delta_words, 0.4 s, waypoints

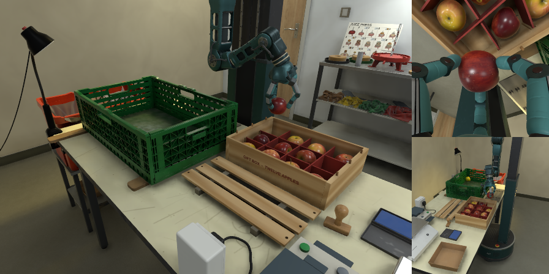R 276 343 960, -1 99 10, -91 -5 41, 61, tips 0 -40 152, 30 17 152, -36 20 152. Base. Camera 532, 0 45 89, 100 0 0

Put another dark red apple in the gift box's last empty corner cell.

R right 3 down 49 away 3 cw 1 tipright 1 close 15t500514496i483488493m520489494 B500500500
